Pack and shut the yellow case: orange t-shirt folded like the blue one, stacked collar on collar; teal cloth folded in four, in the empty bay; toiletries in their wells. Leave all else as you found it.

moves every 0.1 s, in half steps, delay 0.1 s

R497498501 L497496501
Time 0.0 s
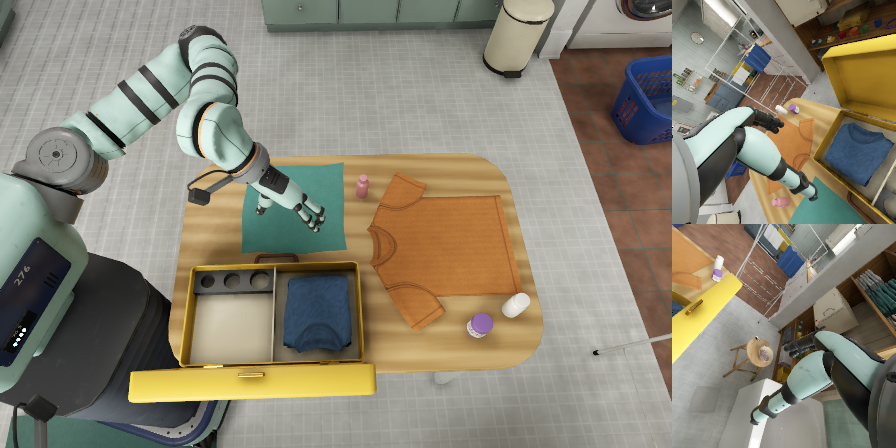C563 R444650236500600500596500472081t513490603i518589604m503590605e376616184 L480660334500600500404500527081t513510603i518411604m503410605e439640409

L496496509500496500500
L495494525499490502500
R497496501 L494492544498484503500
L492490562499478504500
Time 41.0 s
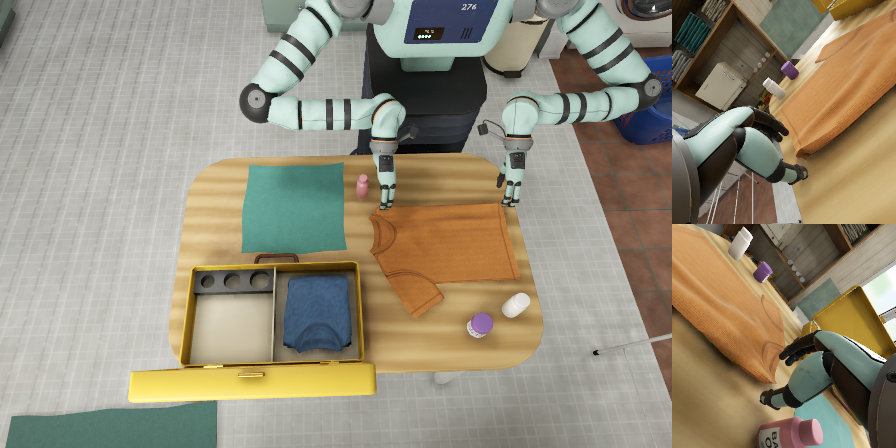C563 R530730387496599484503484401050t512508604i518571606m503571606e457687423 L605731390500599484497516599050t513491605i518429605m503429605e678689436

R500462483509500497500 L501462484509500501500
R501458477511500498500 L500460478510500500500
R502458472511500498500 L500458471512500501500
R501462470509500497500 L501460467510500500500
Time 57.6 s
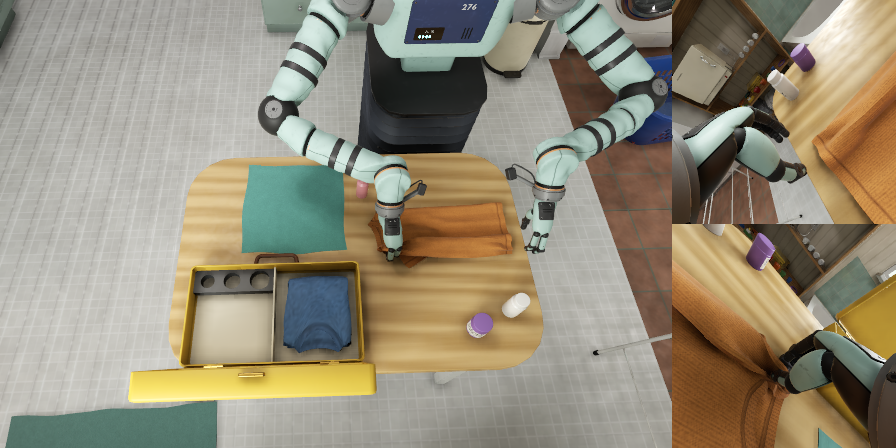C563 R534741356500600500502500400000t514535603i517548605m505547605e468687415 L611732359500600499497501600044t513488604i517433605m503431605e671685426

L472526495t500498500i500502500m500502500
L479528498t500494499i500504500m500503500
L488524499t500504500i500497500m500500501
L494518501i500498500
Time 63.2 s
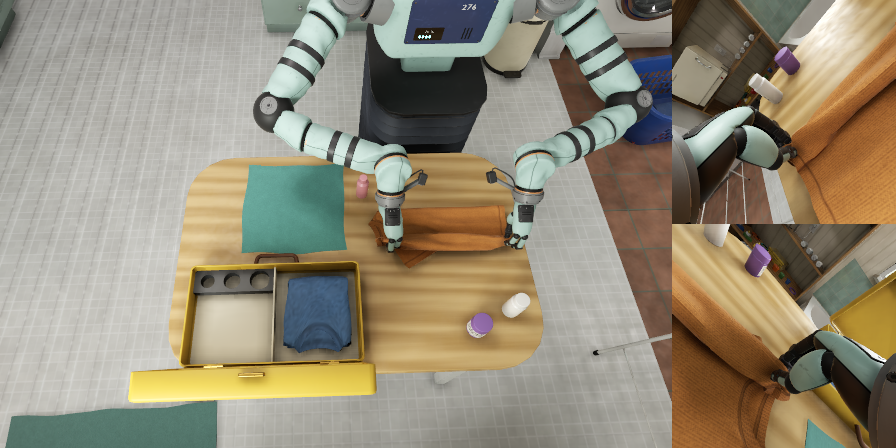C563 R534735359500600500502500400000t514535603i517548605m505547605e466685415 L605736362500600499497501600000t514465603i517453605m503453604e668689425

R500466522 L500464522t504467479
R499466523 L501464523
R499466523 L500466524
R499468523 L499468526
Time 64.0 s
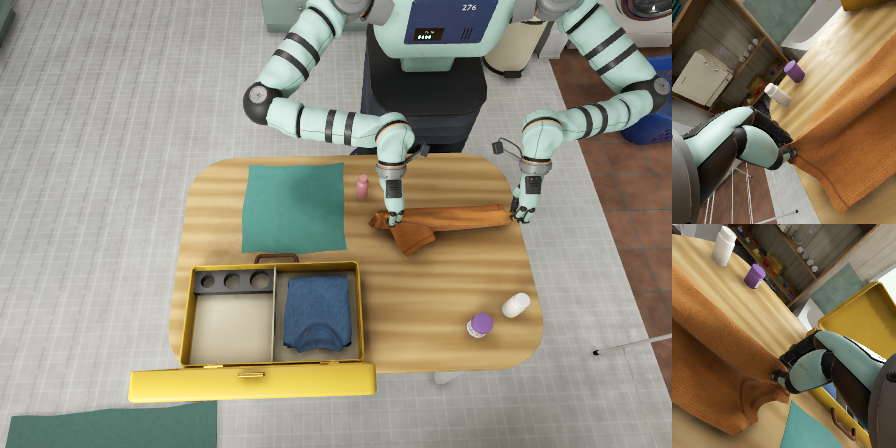C563 R533721369500600499502499400000t514535603i517548605m505547605e461679416 L605722372499600500497500600000t514465603i517453605m503453605e673682426

R499470526 L500470529
R498470528 L500470529
R498472528 L500472529
R499474526 L498474528
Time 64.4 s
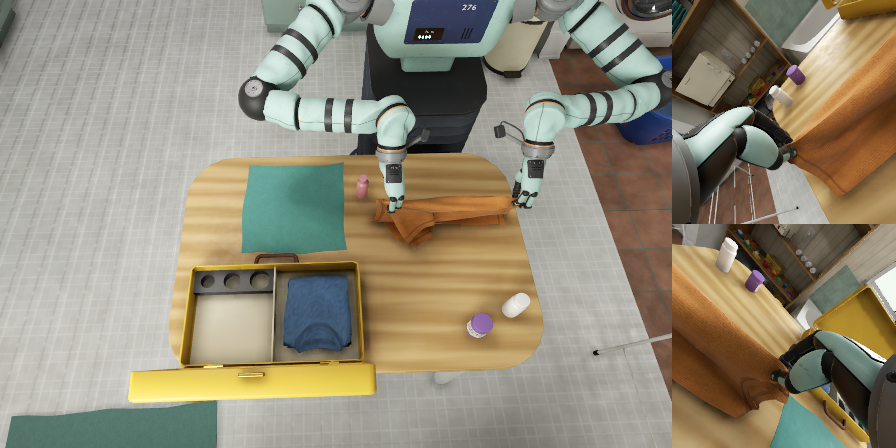C563 R533715375500600499502499400000t514535603i517548605m505547605e459675416 L605715378499600500497500600000t514465603i517453605m503453605e675678426

R500476524 L499476526
R499482519 L501482520
R500486514 L500488514
L499492509
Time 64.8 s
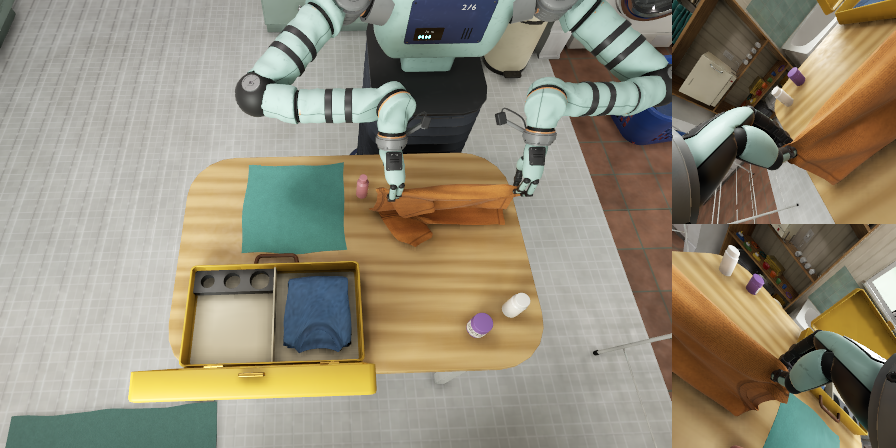C563 R533711379500600499502499400000t514535603i517548605m505547605e458672415 L605711383499600500497500600000t514465603i517453605m503453605e677675426

R499496504
hold
hold
hold
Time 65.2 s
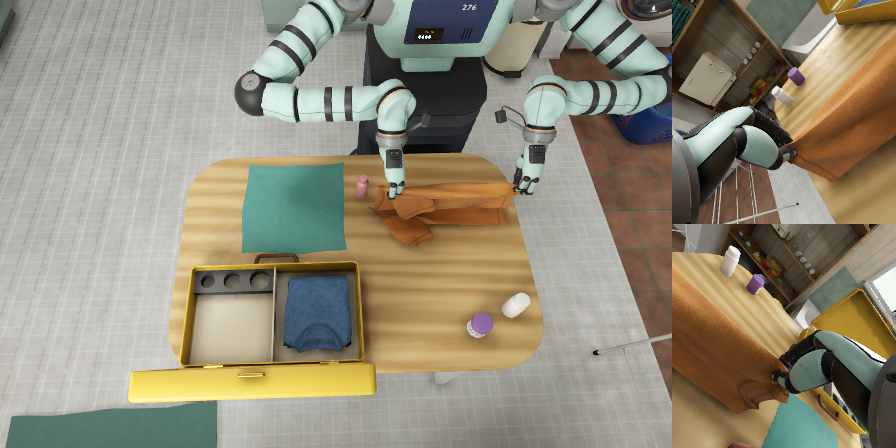C563 R533710380500600500502500400000t514535603i517548605m505547605e458671415 L605711383500600500497500600000t514465603i517453605m503453605e677674426

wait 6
R501500498503500499500 L499500497501500498500
R501504491504500501500 L501502491503500499500
R500508486504500501500 L501504484504500501500
R500510483507500500500 L502508479507500500500
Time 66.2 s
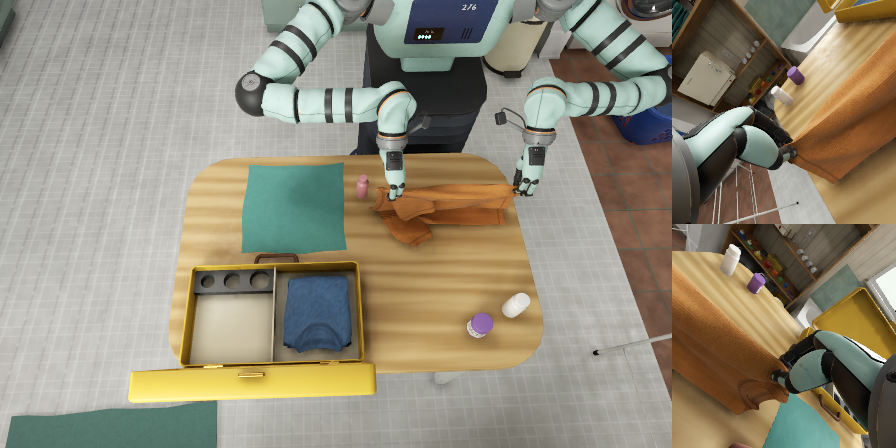C563 R533711379500600502502502400000t514535603i517548605m505547605e459672415 L605712382500600501498499600000t514465603i517453605m503453605e676674426

R500512478510500500500 L500512478509500501500
R501514477510500500500 L500512476509500501500
R501516477507500500500 L500514476507500500500
R500516478507500500500 L501514477507500500500
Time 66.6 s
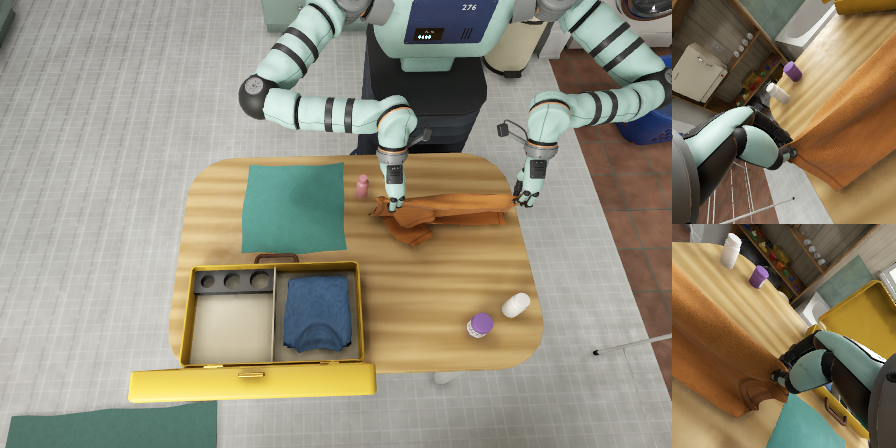C563 R533715373500600510502510400000t514535603i517548605m505547605e461674414 L605715376499600509497491600000t514465603i517453605m503453604e674676424

R500516478507500500500 L500516478510500500500
R500518478507500500500 L500518478510500500500
R500518478507500500500 L500518478507500500500
R499518480507500500500 L500520478507500500500
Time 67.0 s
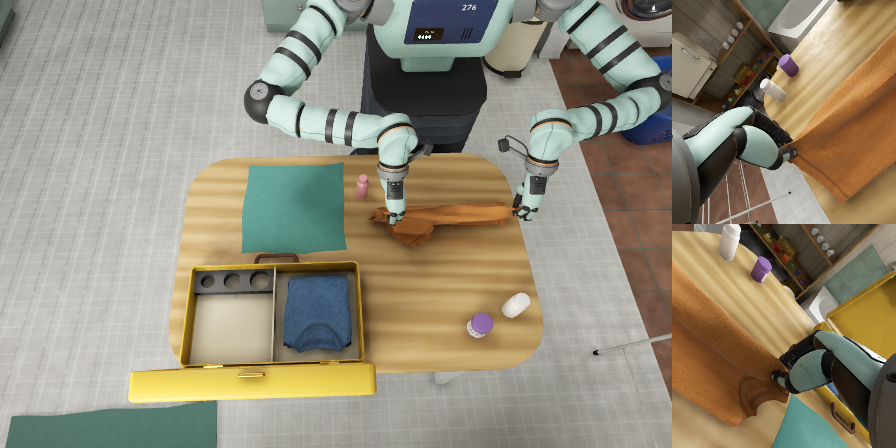C563 R533720368500599516502516401000t514535603i517548605m505547605e464676413 L605720371500599516497484599000t514465603i517453605m503453604e671678422

R501520481507500500500 L502520479507500500500
R501520481509500501500 L501520481507500500500
R502520482507500500500 L501522484507500500500
R501522484507500500500 L501522484507500500500
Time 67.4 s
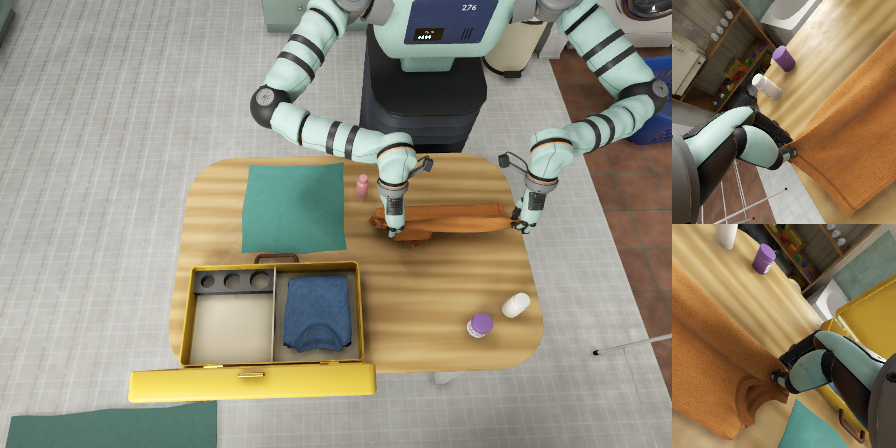C563 R533725363499597523502523403000t514535603i517548605m505547605e467678411 L605725366500597523498477597000t514465603i517453605m503453604e668680420

R500522486507500500500 L501522484507500500500
R498522484507500500500 L498522484507500500500
R500524486507500500500t504533479 L500524486506500502500
R500524486506500499500 L500524486506500502500
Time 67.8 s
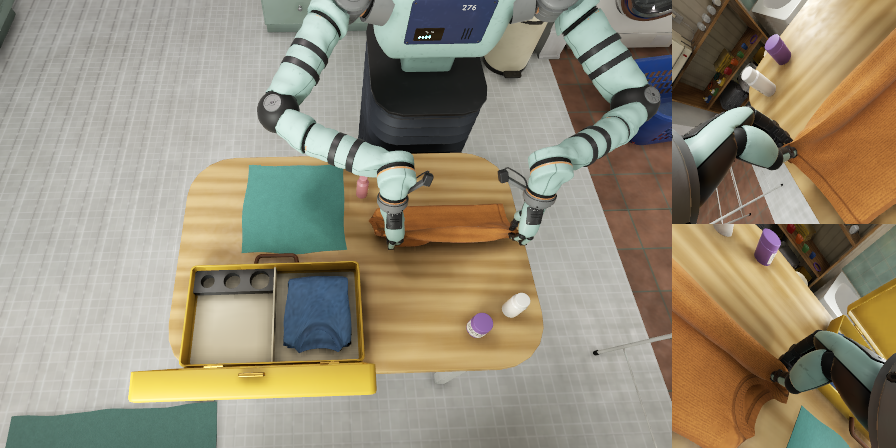C563 R533730360499596528502528404000t514535603i517548605m505547605e470680410 L605730363500596528498472596000t514465603i517453605m503453604e665682419

R502522487506500499500 L500524486506500499500
R501522488 L499522487503500499500
R500522490502500501500 L500522490502500501500
R498520492502500501500 L500520493503500499500
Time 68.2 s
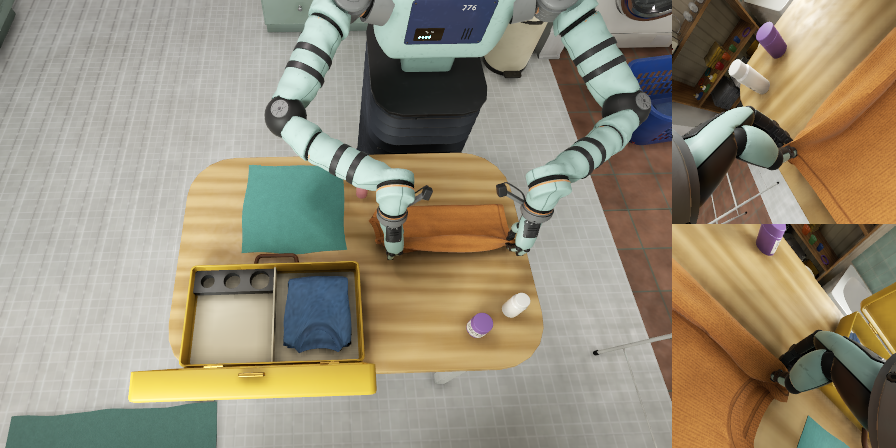C563 R534736356499595533502533405000t514535603i517548605m505547605e473683410 L605736359499595532498468595000t514465603i517453605m503453604e661684418

R499514494503500499500 L501514496
R501508496 L501508496
R501502498 L500504500500500500500
R499500502
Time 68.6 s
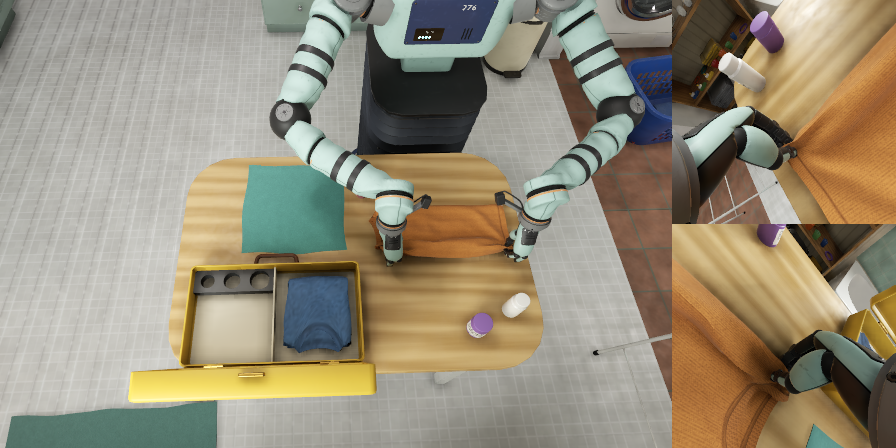C563 R534740354499594535503535406000t514535603i517548605m505547605e476684409 L606740357499594534498466594000t514465603i517453605m503453604e659686417

L499496502
hold
Rt504533480 Lt504468480
Rt502525487i499481491m499491496 Lt503475487i499519491m501508496
R500496500t500508497i500493497m499498499 L500496500t500492497i500507497m500502499
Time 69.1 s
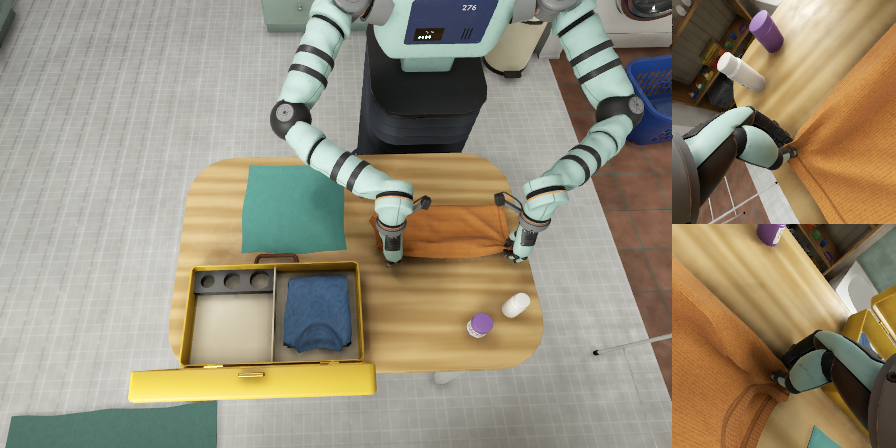C563 R533740354499594534503534406000t514535603i517548605m505547605e475685409 L605740357499594534498466594000t514465603i517453605m504453604e659686417

Rt499495501i500501500m499502500 Lt499505501i500498500m500498501
Rt498493501i500502500m499503500 Lt498506501i500497500m499497500
Rt498493501i500502500 Lt498507501m500498500
Rt498494501i500503500m500503500 Lt499507501i500497500m500497500
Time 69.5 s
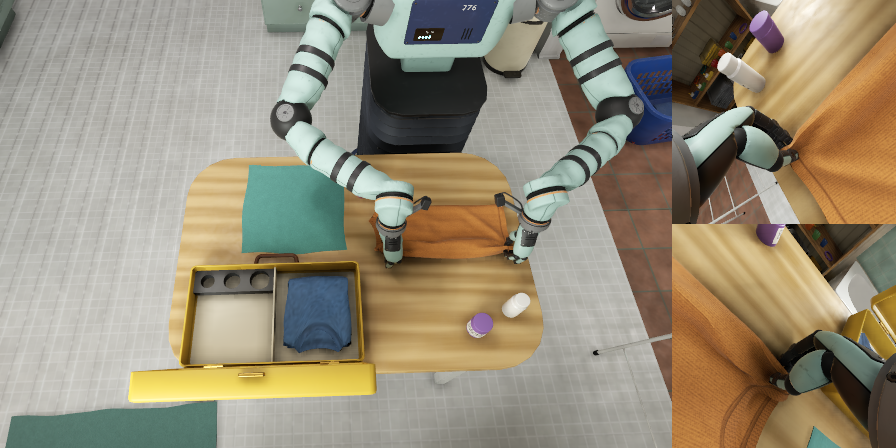C563 R533740354499594534503534406007t513530604i518549605m503550605e476684409 L605740357499594534498466594007t513470604i518450605m503450605e659686417

Rt500494500i500505500m500505500 Lt500506500i500495500m500495500
R500494500t500498500i500503500m500502500 L500496500t500502500i500497500m500497500
R501492498497500501500t500494500i500507500m500507500 L501494498t500506500i500493500m500493500
R501492498496500499500t500498500i500503500m500502500 L501492498497500501500t500502500i500497500m500497500
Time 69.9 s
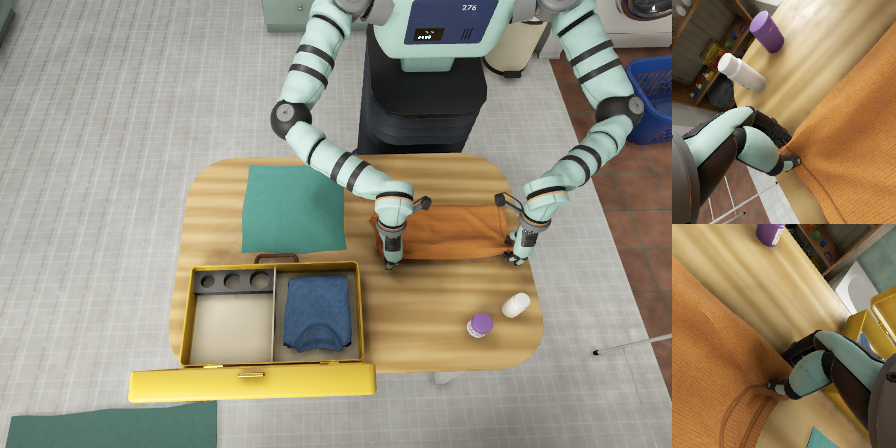C563 R534740354499594534503534406016t512525604i518553605m503553605e476684409 L605740357499594534498466594017t513475604i518446605m503446605e659686417

R498494499496500499500t500493500i500507500m500507500 L501492498494500501500t500507500i500493500m500493500
R498494499496500499500t500498500i500502500m500502500 L500494500494500501500t500502500i500498500m500498500
R501494498496500499500t500493500i500506500m500507500 L498494499496500499500t500507500i500493500m500494500
R501492498494500501500t500498500i500501500m500502500 L499492497496500499500t500502500i500498500m500499500
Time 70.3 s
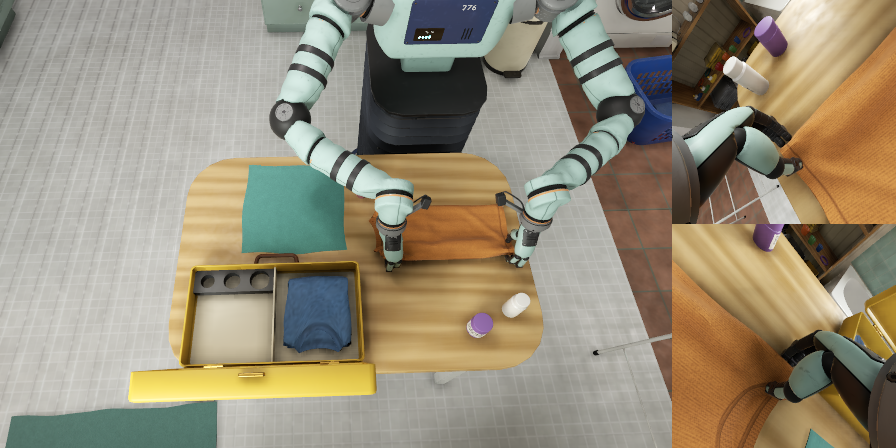C563 R533739353499595531503531405027t512520604i518559605m503559605e475684409 L606739356499595531498469595027t512480604i518441605m503440605e659686417

R499492497494500501500t500493500i500507500m500506500 L499492497496500499500t500507500i500493500m500493500
R501492496496500499500t500498500i500502500m500501500 L501492496496500499500t500502500i500499500m500498500
R501488496494500498500t500493500i500507500m500506500 L501488496493500500500t500507500i500494500m500494500
R500484493491500499500t501498500i500501500m500502500 L500484493490500500500t500502500i500499500m500499500
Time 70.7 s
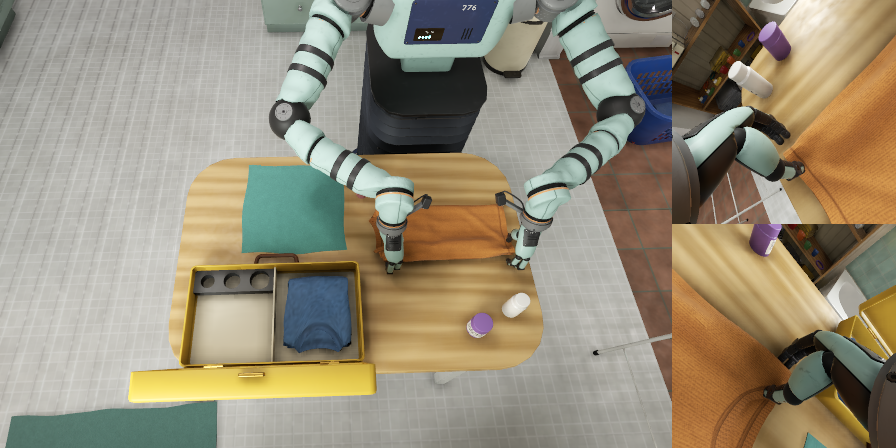C563 R534738351499596527503527404036t512515605i518564605m503564605e475684409 L606738355499596527498473596037t512485604i518435605m503435605e659686417

R500480493490500500500t501494500i500505500m500506500 L500478493490500500500t500505500i500495500m500495500
R501476496492500502500t500498500i500501500m500502500 L501474496491500499500t500502500i500498500m500498500
R501472498491500499500t500495500i500505500m500504500 L501472498491500499500t501505500i500496500m500496500
R500470500491500499500 L500472500490500500500
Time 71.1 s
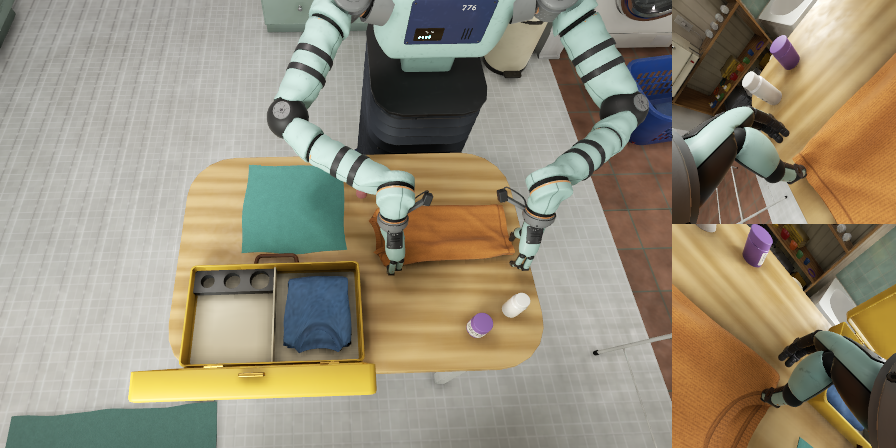C563 R534734350499598521503521402045t513510605i518568605m503569605e474683409 L606734353500598520498480598046t512489604i518431605m503431605e661685417

R498474506493500500500i500503500 L499474504493500500500
R499476512494500501500 L499476509496500499500t500501500
R502470516493500500500 L497470515493500500500
R501464520491500499500 L497464519491500499500
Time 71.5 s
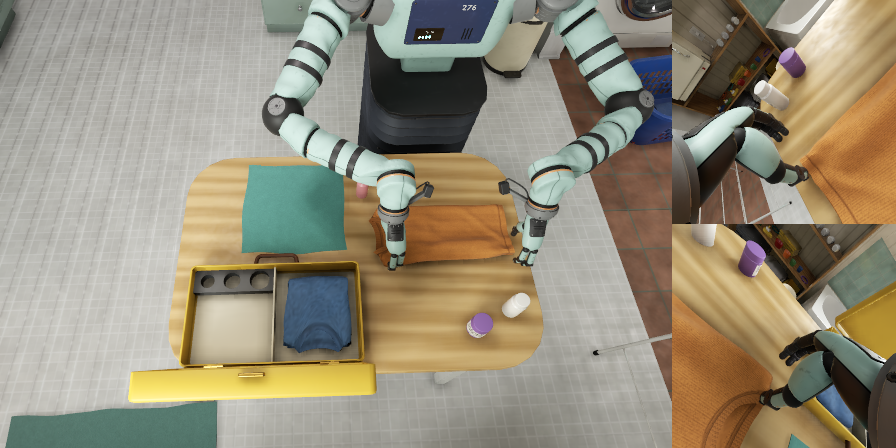C563 R534729351500599515503515401051t513508605i518571605m503571605e471681410 L606728353500599515498485599051t513493604i518429605m503429605e663683418

R501460527490500500500 L495462525490500500500
R500460532490500500500 L494460530490500500500
R504462534 L493462532
R502466536 L492464533
